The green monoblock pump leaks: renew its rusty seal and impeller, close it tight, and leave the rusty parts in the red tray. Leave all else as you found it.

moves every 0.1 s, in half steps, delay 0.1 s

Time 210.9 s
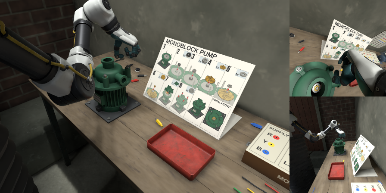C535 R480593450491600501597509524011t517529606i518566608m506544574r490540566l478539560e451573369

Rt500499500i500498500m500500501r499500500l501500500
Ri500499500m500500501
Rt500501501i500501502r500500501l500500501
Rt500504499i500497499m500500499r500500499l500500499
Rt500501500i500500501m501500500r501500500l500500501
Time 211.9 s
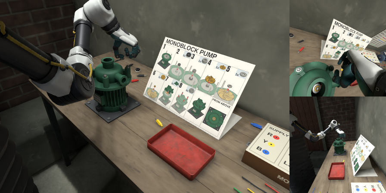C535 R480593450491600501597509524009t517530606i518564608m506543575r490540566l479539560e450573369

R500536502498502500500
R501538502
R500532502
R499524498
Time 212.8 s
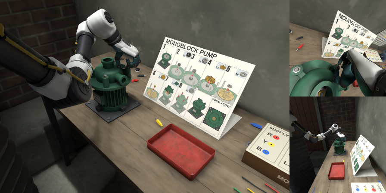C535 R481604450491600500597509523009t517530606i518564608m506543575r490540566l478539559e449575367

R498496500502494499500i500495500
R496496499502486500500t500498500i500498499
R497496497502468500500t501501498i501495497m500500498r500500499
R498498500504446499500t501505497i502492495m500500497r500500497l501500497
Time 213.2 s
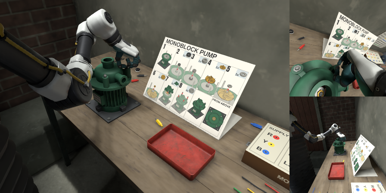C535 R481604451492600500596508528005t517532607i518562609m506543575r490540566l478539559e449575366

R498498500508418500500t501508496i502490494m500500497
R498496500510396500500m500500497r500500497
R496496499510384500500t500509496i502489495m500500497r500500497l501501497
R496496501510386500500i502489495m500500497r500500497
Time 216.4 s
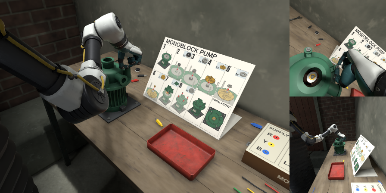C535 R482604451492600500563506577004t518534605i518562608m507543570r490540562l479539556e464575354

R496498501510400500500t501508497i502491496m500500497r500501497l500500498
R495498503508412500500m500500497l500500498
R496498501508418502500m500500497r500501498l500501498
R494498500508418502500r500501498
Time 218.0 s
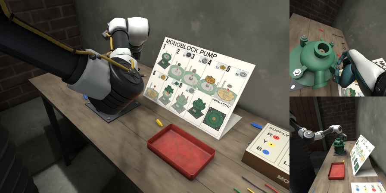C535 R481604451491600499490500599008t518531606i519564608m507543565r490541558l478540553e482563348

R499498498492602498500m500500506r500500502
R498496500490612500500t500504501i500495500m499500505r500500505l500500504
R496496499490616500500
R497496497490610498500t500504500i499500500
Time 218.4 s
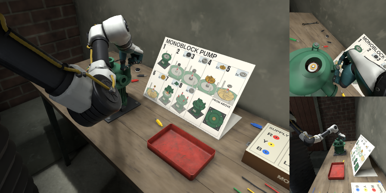C535 R481604451490600500557505582008t518531606i518564608m506543573r490541563l479539558e466574352

R495496497490586498500t500499499i500498498
R497496497495558497500t501502498i501495497m500500499r500500499l500500499
R499496498497528497500t501505497i502491496m501500497r500500497l501500497
Rt501508496i502490495
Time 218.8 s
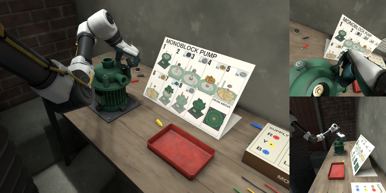C535 R481604451491600501595508531005t517533606i518563608m506543574r490541566l478539559e450576365

Rt501507497m500500497r500500497l501501497
Rt501508497i502490496m500500497r500500497l501501497
Rm500500497
Ri501490495m500500497r500500497l500500498
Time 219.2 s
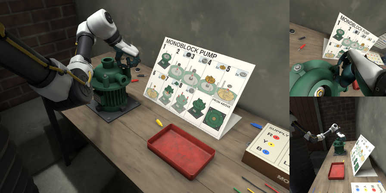C535 R481604451492600500596508528004t518533606i519562608m506543570r490541562l479540555e449576366

Rm500500497l500500498
Rm500500497r499501497l500500498
R497496497500492500500m500500497l500501498
R497496497502468500500m500501498
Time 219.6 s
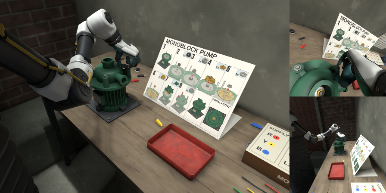C535 R481604451492600500596508528004t517534606i518562608m506543566r490541558l479540553e449575366

R499496498506440500500m500501498r500501499l500501499
R500498498508410500500m500501499r500501499l500501499
R500498500510390500500m500501499r500501499
R496498501510384500500r500501499
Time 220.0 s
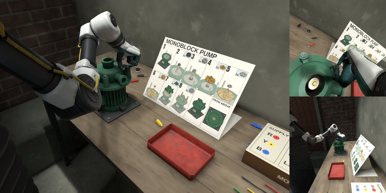C535 R481604451492600500577506563004t519534606i518562608m506544563r490542557l478541551e459576357

R493496502510390500500t499507497
R495496503508400500500t500507497i502492496
R495496503508412502500
R496496501508418502500
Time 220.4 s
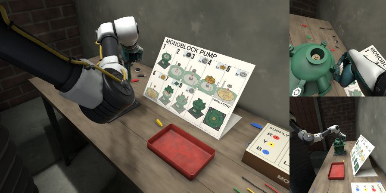C535 R481604451492600499508501600002t518535605i518559607m506545563r490543556l478542551e478566347

R496496501508418500500
R496496501508418500500
R496496501508422502500
R494496500506430501500
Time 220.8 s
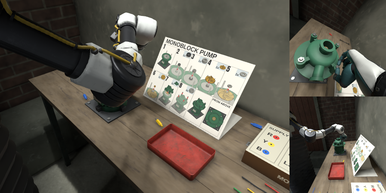C535 R481604451492600500450496587002t518535605i519559607m506545563r490543556l478542551e483559353

R494496499504458501500t501504498i500495498
R496498499500506500500t500501500i500499500
R499498498496550499500t500498500i500503500
R499498496494572499500t500496500i500505500
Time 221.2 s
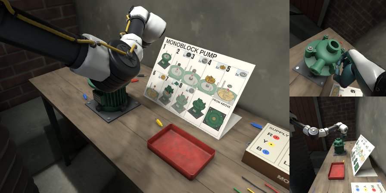C535 R481604452491600500429494570002t518534605i519558607m506545563r490543556l478542551e481557360

R497498495494582499500i500504500
R497498497494582500500t500498500m500499502r500499501l500499501
R496498499494582500500i499501500m500499505r500497503
R498496500494582499500t500500501m500498507r500498506l500499504
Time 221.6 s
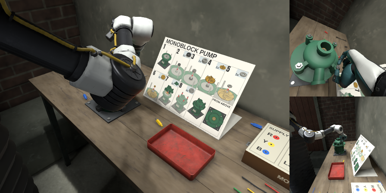C535 R481604451491600500476498597008t518531605i519563607m506545563r490542556l478541551e483561349

R499496498492590498500t500499501m500499507r500499504
R499498498492602498500m500500506r500500503l501499506
R499498498490614498500t500505500i500496500m500501504r500500505l501499505
R497496497490618500500t500505500i500496501l501499504
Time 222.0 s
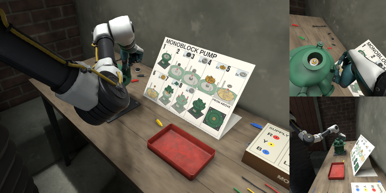C535 R481604451491600500541504591008t518530606i518564607m506543572r490540561l478540556e471571349

R495496497490608500500i500496501
R496496499490584498500t500498500i500495500
R498496500495540497500t500501498i500498498
R499498498500486498500t501505497i501495497m500500497r500500497l500500498
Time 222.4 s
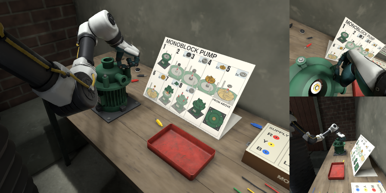C535 R481604451491600501592508538003t517533607i518559608m507544574r490540566l479539559e452576363

R501498496504440499500t501508496i501493495
R501496496506404500500m500500497r500500497l501500497
R500496498509386498500t500509497i501491496m500500497r500500497l501501497
R498496500511384499500i502491496m500500497r500500497
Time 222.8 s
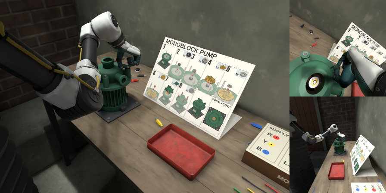C535 R481604451491600500574507567002t518534605i518558607m507544571r490540563l479539557e460576356

R498496500510390500500m500500497r500500497l500500498
R498496500508404502500m500500497r500500497l500500498
R498498501508414500500
R498498501508418500500m500500497r500501498l500501498
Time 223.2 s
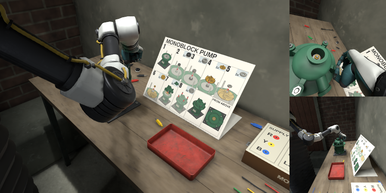C535 R481604451492600499505501600001t518535606i519559608m507544567r490540559l479540554e479565348

R498498500508418500500
R498498500506418501500
R496498501506422501500m500501498r499501499l500501499
R496498501508430502500t501507497
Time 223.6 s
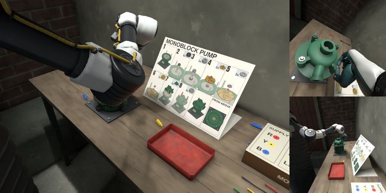C535 R481604451492600499448496585001t518535606i519559608m507544564r490541557l479541552e483559354

R496496499504466501500t500504499i500496498m500500499
R498498500500518500500t500499500i500501500m500499501r501499501l500499501
R499498498496556499500t500498500i500503500
R499498496494574500500t500496500i500505500
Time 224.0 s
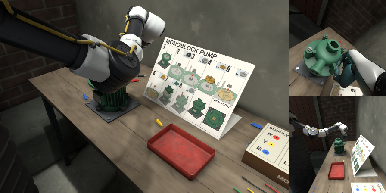C535 R481604452492600500431494572002t518534606i519558608m507544563r490541557l478541552e481557359

R499496498494580500500t500496500
R499496498494582500500t500498500i500503500m500500501
R496496499494582500500i499502500m500500505r499500503l500500502
R496498499494582499500i499501500m500500506r499499504
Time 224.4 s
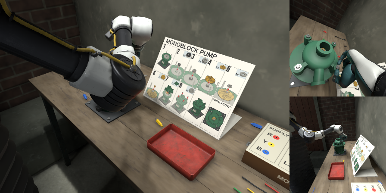C535 R481604451491600500480499598008t517530606i519563608m507544564r491540558l478540553e483561348

R497498497492590498500m500500506l501499505
R499498498490604500500t500502501i500497500m500500506r500500506l501499505
R499498498490614500500t500504501i500495500
R497498497490616500500i500495500
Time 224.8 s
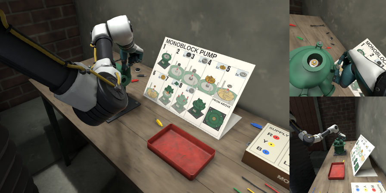C535 R481604451491600500545504589008t517531606i518564608m507544572r490539563l479539557e470572350

R494498499490602498500t500503500i500495500l500500501
R496496499490580498500t500500499i500498499
R496498499494530499500t501504497i501496497m500500498r500500498l500500498
R499498498500476498500t501507495i501493495m500500497r500500497
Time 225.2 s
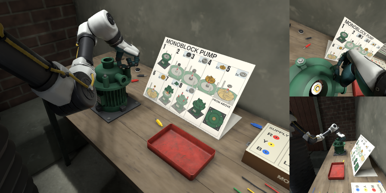C535 R481604451491600501593508536003t517533607i518559608m507544574r490540566l479539560e451576364

R501498496504430499500m500500497r500500497l501500497
R500496498508400500500t501508497i502491496m500500497r500500497l501501497
R500496500508386500500t500508497m500500497r500500497
R498496500508384500500m500500497r500500497l500500498
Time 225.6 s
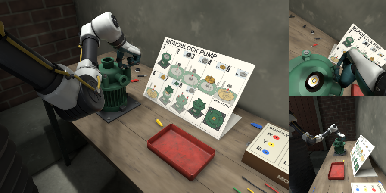C535 R481604451492600500571506570002t518534605i518558607m507544570r490540563l479540556e461576355

R498498500510392500500t500509496m500500497r500500497l500500498
R496498499510404500500
R496498499508414502500i501491495m500500497r500501497l500501498
R496498501506416501500
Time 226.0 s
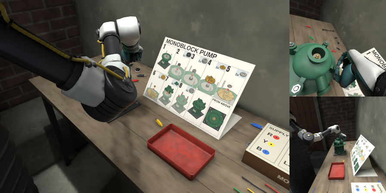C535 R481604451492600500501500600001t518535606i519558608m507544567r490540559l479540554e480565347

R496498501506416500500
R498498500508418500500m500501498r500501499l500501499
R496498499508426502500
R496498501506438501500
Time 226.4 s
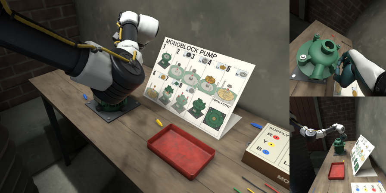C535 R481604451492600500444496583001t518535605i519559608m507544564r490541557l478541552e482558355

R496498501504460501500t501508497r499501499l500500499
hold
R498498500500496500500
hold
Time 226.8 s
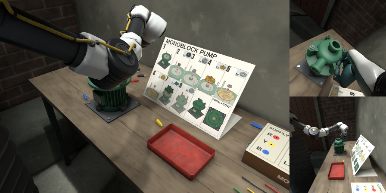C535 R481604452492600501422493562002t518534605i519558608m507545563r490542556l478542551e479556364

hold
R498498500498526500500t500506498i501492496r500501500
R498498500496554501500t500502499i500497498
R499498498494570500500t500499500i500501500r500499500
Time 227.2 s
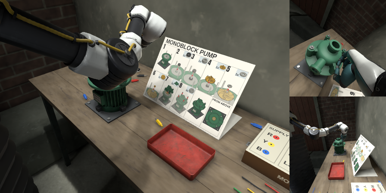C535 R481603452492600500425494566002t518534606i519558608m507545563r490542556l478542551e480557362

R500498498494578500500t500497501i500503500r500499500
R499498498494582500500t500495501i500505500
R497498497494582500500
R497496497494582499500t501499499i500503500m500500501l500500501
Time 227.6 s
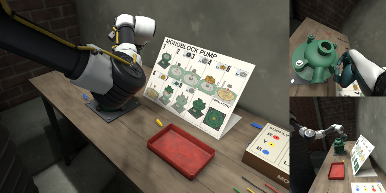C535 R481604451491600500471498596007t517531606i518561608m507545563r490542556l478542551e483560350

R499496498494586499500t500500499m500499505r500498503l500499501
R499498498492596498500i499501500m500500506r500499506l501498505
R498498500490608500500t500505501i500495500m499499510r500499509l501498508
R496496499490616500500t500504501
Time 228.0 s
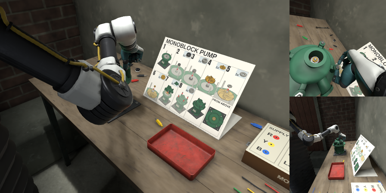C535 R481604451491600500534503594009t518530606i518564608m507544567r490540559l478540553e474570348

R496496499490612498500i501495500
R495496497490592498500t500498499i500499499
R494498499492562498500t501502498i501497498m500500499r500500499l500500499
R498498500496508499500t501506497i501493496m500500497r500500497l501500497
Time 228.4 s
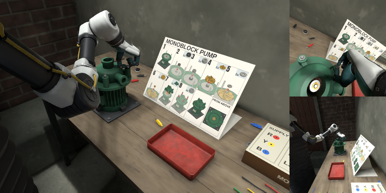C535 R481603451491600501590508543004t517532607i518560608m506543574r490540566l478539559e453576362

R500496498502458499500t501508497i501492496
R501496496506416500500m500500497r500500497l501501497
R500496498508392500500t500509496i501491496m500500497r500500497
R499496498510386500500m500500497l500500498
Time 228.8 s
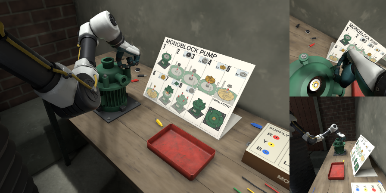C535 R481604451492600500579507561002t518534606i518558607m506543571r490540563l479540556e458576358

R498498500510388500500m500500497r500500497l500500498
R498498500508396500500m500500497l500500498
R498498500508406500500i502491495m500500497r500501497l500501498
R498498500508414500500
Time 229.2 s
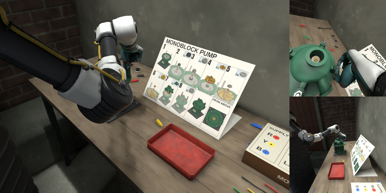C535 R481604451492600499511502599001t518534606i518558608m506543567r490540559l479540553e478567348

R498498500508416500500m500501497l500501498
R498498500508416502500r500501499
R498498500508420502500
R496496499506428501500
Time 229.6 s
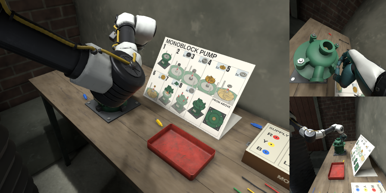C535 R481604451492600500452497588002t518534605i519558608m506544564r490541557l478541551e483559353

R496496499504452501500t500505498i501494497
R498496500502502500500t500501500i500499500
R498498500498546500500t500498500i500502500
R499498496494570500500t500496500i500504500
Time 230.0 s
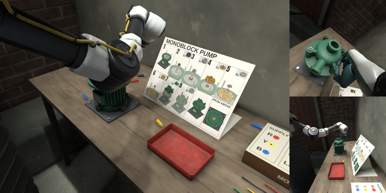C535 R481603452492600500429494570002t518534606i519558608m506544563r490541557l478541551e481557360

R499498496494580500500t500495501i499504500
R499496498494580500500t500497500
R496496499494582500500t500500499
R496496499494582500500t500501500i500502500m500500501r500500501l500500501
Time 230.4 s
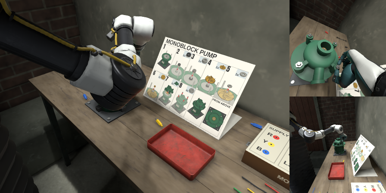C535 R481604451492600499475498597009t518530606i518563608m506544563r490541557l478541551e483561349

R496498499494588499500m500499505r500499502l501498503
R499498498492602498500t500500501m500500506r500499506l500498505
R499498498490612500500t499505501i500494500m500500509r500499508l501498507
R497498497490618500500i500494499m500500507
